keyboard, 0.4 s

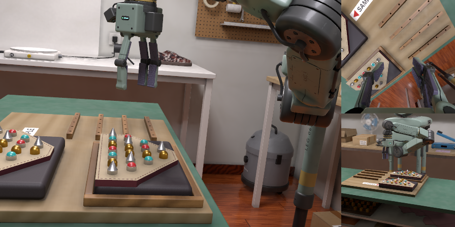R -63 103 762, 0 100 0, 56 0 83, 70. Camera 258, 2 21 98, 100 -9 0

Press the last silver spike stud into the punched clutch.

esc
